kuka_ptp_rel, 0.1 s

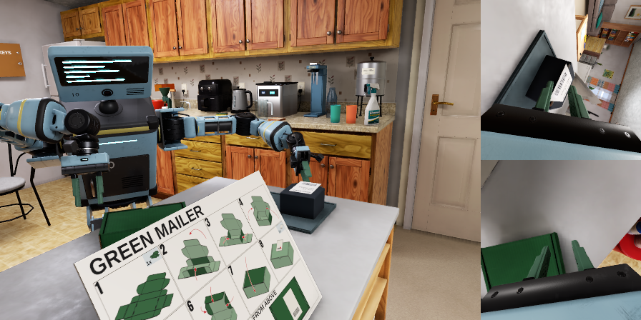R joints 148 21 -107 90 -88 77 -106, 607 -90 160, 37 -5 -93, -11 -99 1, 42. L joints 128 92 -105 79 -29 35 -161, 561 621 97, 85 -31 -43, 40 -16 90, 30. Torso joints 314. Base. Camera 1512 -38 469, -89 37 -25, 39 92 -3

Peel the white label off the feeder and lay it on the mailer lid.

; hold
